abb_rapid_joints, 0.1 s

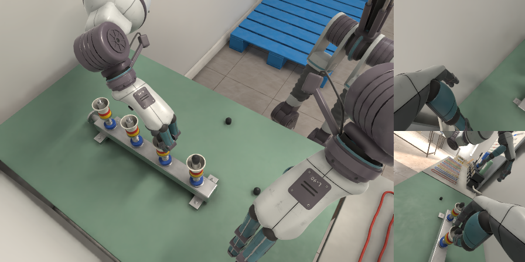R joints 94 40 -86 85 112 -62 -59, 727 -92 187, 1 0 -100, -8 100 0, 22, tips 22 37 153, 34 79 155, 9 79 155. L joints 66 43 -34 112 43 -95 39, 730 241 324, 0 0 -100, -100 0 0, 119, tips 21 13 152, 30 -130 154, 6 -130 154. Torso joints 523. Base. Camera 900 271 794, -35 -43 -83, -77 64 -2
T_ROB_R: MoveAbsJ [94.4,40.0,-86.3,85.2,111.6,-62.2,-58.7], vmax, fine, tool0;
T_ROB_R: g_MoveTo 21.5;
T_ROB_R: Set_thumb [21.5,37.1,153.3];
T_ROB_R: Set_index [33.7,79.1,154.8];
T_ROB_R: Set_middle [9.2,79.0,154.8];
T_ROB_L: MoveAbsJ [66.1,43.1,-33.8,111.8,42.6,-94.9,39.2], vmax, fine, tool0;
T_ROB_L: g_MoveTo 119.0;
T_ROB_L: Set_thumb [21.4,13.5,151.9];
T_ROB_L: Set_index [30.0,-129.6,153.6];
T_ROB_L: Set_middle [5.8,-130.1,154.5];
Set_torso [522.6];
Set_base [0.0,0.0,0.0];

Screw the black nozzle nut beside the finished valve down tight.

T_ROB_R: MoveAbsJ [93.3,34.9,-83.6,77.3,115.6,-76.4,-77.8], vmax, fine, tool0;
T_ROB_R: g_MoveTo 11.4;
T_ROB_R: Set_thumb [21.5,41.6,153.3];
T_ROB_R: Set_index [33.6,73.8,154.8];
T_ROB_R: Set_middle [9.2,73.8,154.7];
T_ROB_L: MoveAbsJ [66.1,43.1,-33.7,111.8,42.6,-94.9,39.2], vmax, fine, tool0;
Set_base [-0.1,-0.1,0.0];
